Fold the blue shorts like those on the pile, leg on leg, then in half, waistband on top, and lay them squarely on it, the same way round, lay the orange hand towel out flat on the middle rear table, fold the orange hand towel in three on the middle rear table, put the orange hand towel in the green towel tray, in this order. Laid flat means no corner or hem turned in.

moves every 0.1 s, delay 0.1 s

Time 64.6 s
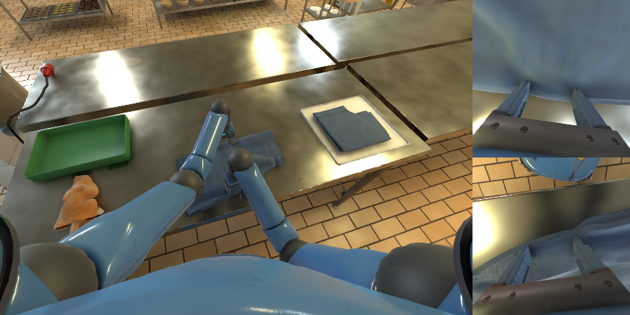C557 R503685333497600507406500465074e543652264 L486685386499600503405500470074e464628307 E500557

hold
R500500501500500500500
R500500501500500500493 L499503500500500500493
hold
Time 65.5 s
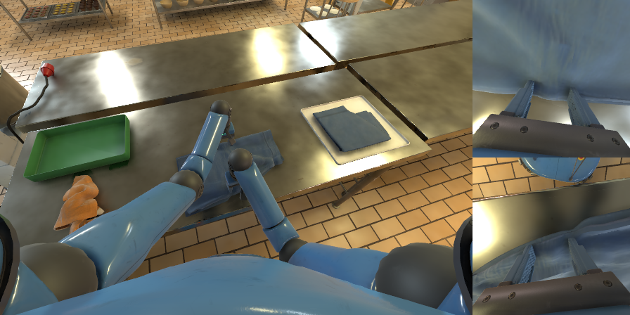C557 R503685332498600507406500465061e543651264 L486685386499600504405500470061e464628307 E500557

hold
L499503500500500500500
hold
hold
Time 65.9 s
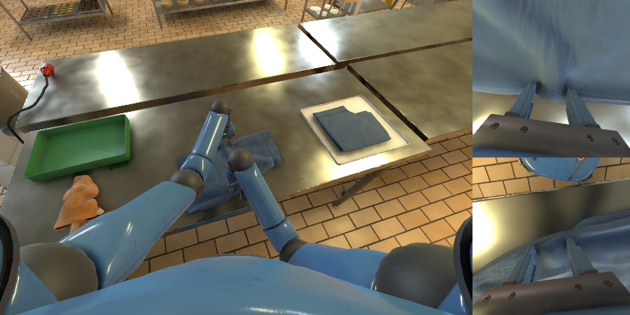C557 R503685332497600507406500465054e543652264 L486685386499600504405500470053e464628307 E500557

R500501501500500499493 L500503499500500500493
hold
hold
hold
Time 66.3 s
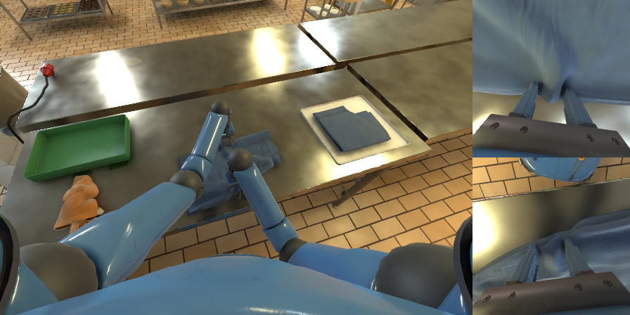C557 R503685332498600507406501465047e543651264 L486685386499600504405500470047e464628307 E500557

R500501500500500500492 L500503500499500500493
hold
hold
hold
R501501501500500500494 L499503500500500500492
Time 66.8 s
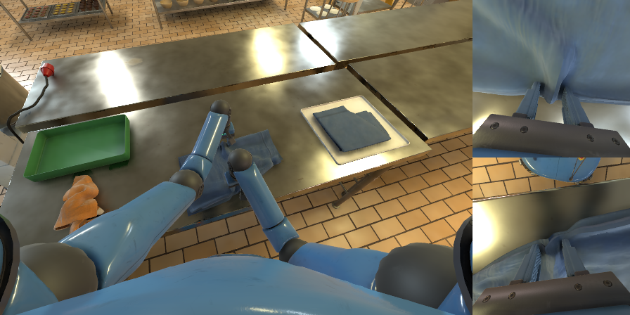C557 R503685332498600507406500465039e543651264 L486685386499600503405500470040e464628307 E500557

hold
R500501500
R500501500500500500492 L500504500500500500492
hold
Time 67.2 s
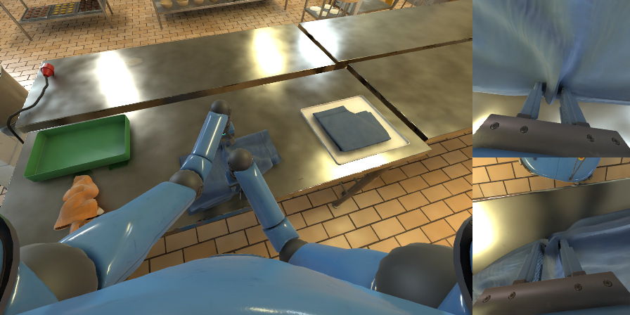C557 R503685332498600507406500465034e543652264 L486685386499600504405500470033e464628307 E500557

L500504499499500500490
L499504499499500500490
L499505500500500500507
hold
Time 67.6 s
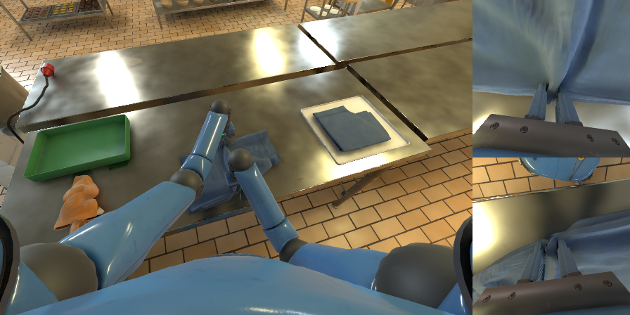C557 R503685332498600507406500465026e543652264 L486685386500600504405501470020e464628307 E500557

hold
hold
R500500501 L500500501
hold
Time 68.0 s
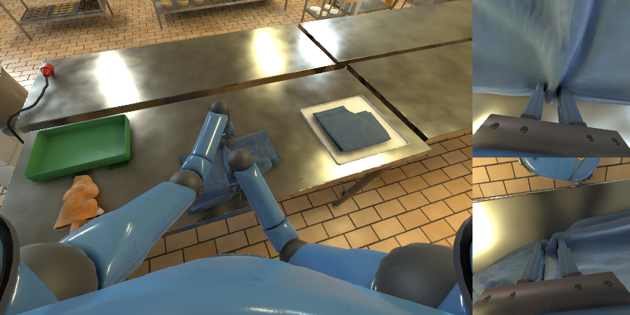C557 R503685332498600507406500465026e543652264 L486685386500600504405501470027e464628307 E500557

hold
L500501500
hold
R500501500 L500502500
R500502500 L500503500
R500503500 L500503500
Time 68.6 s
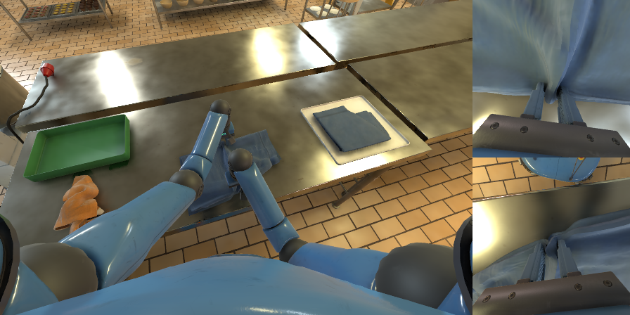C557 R503685332498600507406500465026e543652264 L486685386499600504405501470027e464628307 E500557

hold
hold
R500502500500500500493 L500503500500500500490
L500503500500500500490
L500503500500500500490
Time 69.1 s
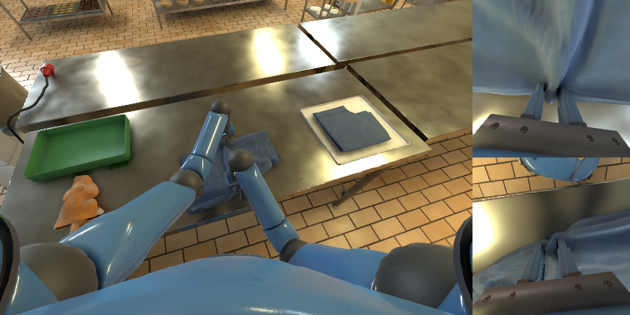C557 R503685332498600507406500466026e543652263 L486685386499600504405501470027e464628307 E500557

hold
hold
hold
R500502500499500500492 L500503500500500500493
hold
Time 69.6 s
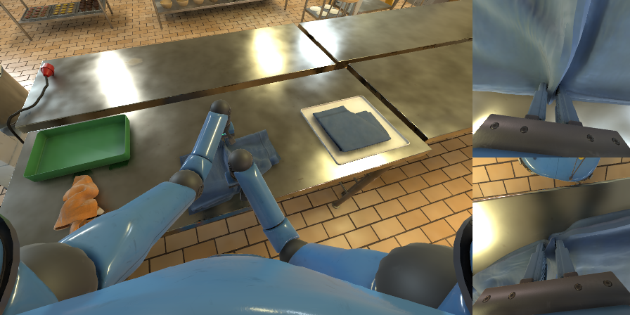C557 R503685332498600507406500466020e543652263 L486685386499600504405501470019e464628307 E500557

L500503500500500500493
hold
hold
R500502501500500500496
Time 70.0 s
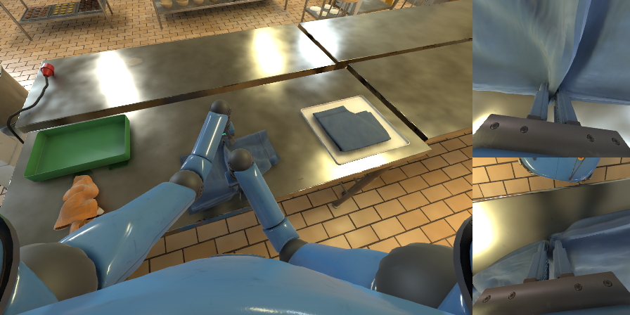C557 R503685332498600507406500466014e543652264 L486685386499600504405501470016e464628307 E500557

R500502501500500500490 L500504500499500500492
R500502500500500500494 L500504500499500500492
R501503500 L500504500500500500494
L500504500500500500494
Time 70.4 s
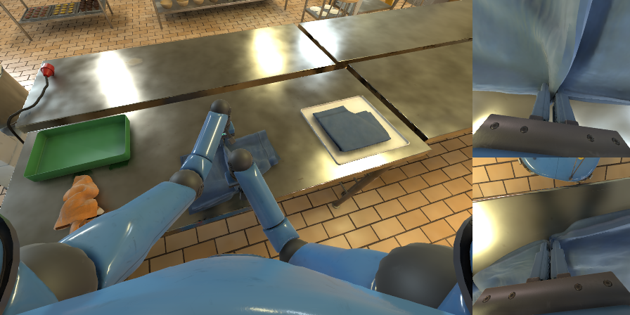C557 R503685333498600507406500466008e543652264 L486685386499600504405501470012e464628308 E500557

L500504500500500500494
hold
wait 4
R500502500 L499503500
R500497500e500494500 L499499500e500494500
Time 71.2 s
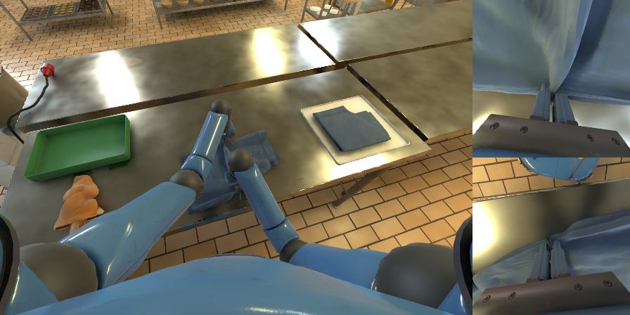C557 R503685333497600507406500466008e544652264 L486685386499600504405501470011e464628307 E500557

R500489500e500486500 L500491500e500486500
R500481500e500480500 L500483501e500480501
R500475500e499479501 L500476500500500500495e500479501
R500474500e499479502 L500473500500500500495e500479500
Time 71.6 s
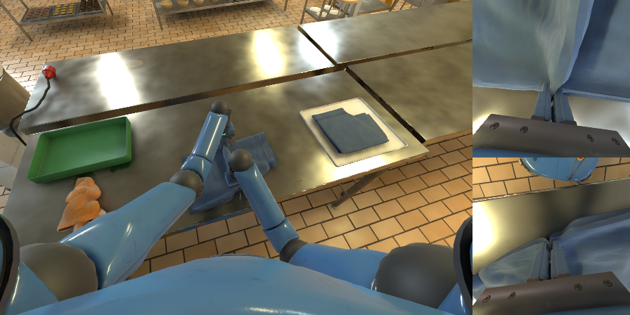C557 R503685332498600507406500466008e543652263 L486685386499600504405501470009e464628306 E500557

R500477499e499479501 L500476499500500500495e500480500
R500480500e500480500 L500480500e500480500
R500480500e500480500 L500480500e500480500
R500480500e500480500 L500480500e500480500
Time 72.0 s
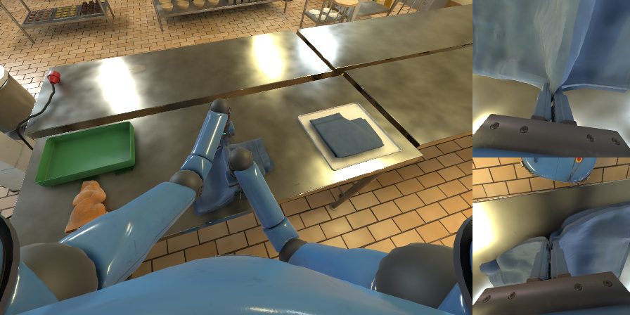C557 R503684332498600507406500466008e543651263 L486684386499600504405501470009e464628307 E500557

R500481500e500480500 L500481500e500480500
R500481500e500480500 L500481500e500480500
R500483499e500480499 L500482500e500480500
R500488499e501482498 L500488500e500482500
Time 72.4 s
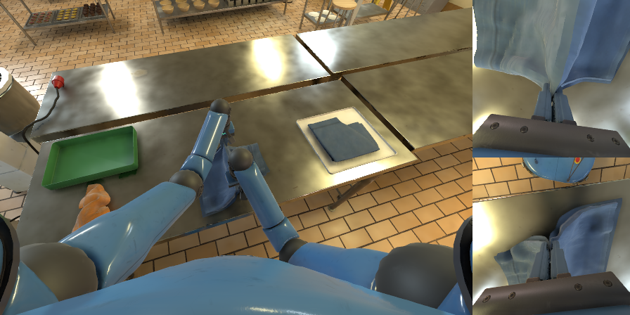C557 R503684332498600507406500466008e543651263 L486684386499600504405501470009e464628307 E500557

L500495499
hold
hold
hold
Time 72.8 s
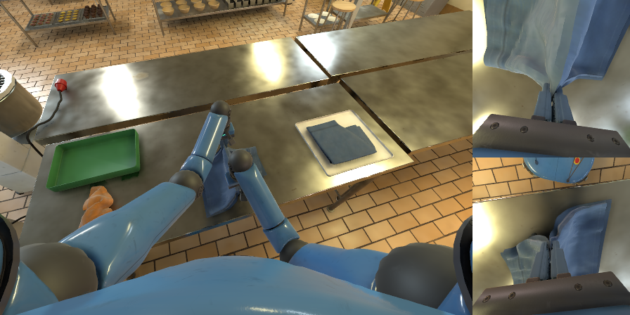C557 R503686332498600507406500466008e544652263 L486686386499600504405501470009e464628307 E500557

hold
hold
L500499500
hold
R498497505500499500500 L496497504500499500500
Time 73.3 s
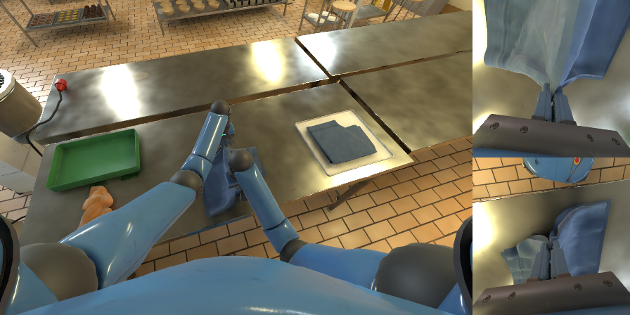C557 R503686332498600507406500466008e544652263 L486686386499600504405501470009e464628307 E500557

R496494511500498500500 L491493510500498500500
R494491516500497500500 L488491515500497500500
R494491518500496500500 L486491516500496500500
R494489519500495500500 L484490516500495500500
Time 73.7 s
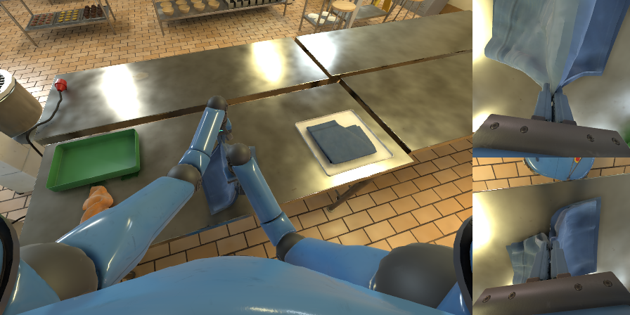C557 R501683338497600507407500462008e541650267 L482683391499600504406501467009e463625310 E500557

R494488519500494500500 L484488516501494500500
R495487520500493500500 L484487515501493500500
R497487521500493500500 L484486515500493500500
R500486520500492500500 L485485514500492500500
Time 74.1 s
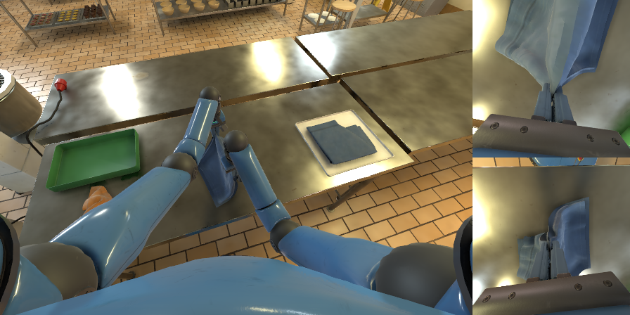C557 R499678346497600506411500454008e537647276 L475678397499600504409501458009e461619316 E500557

R501485520500491500500 L486485512500491500500
R503484521501489499500 L486484510501489500500
R506483522502488498500 L486483510502488498500
R507482523502486497500 L486482508502486497500
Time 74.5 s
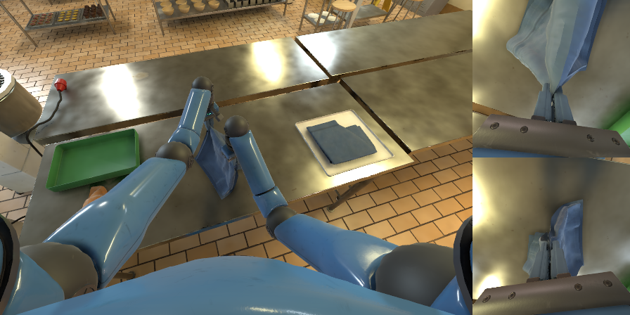C557 R500672356497600507419501441008e535643284 L469672403499600504417502445009e458613321 E500557

R508481524503485496500 L485480506503485496500
R509480525504484495500 L485480503504484496500
R510480524505483495500 L486481500505483495500
R510480522506483495500 L488481497506483495500
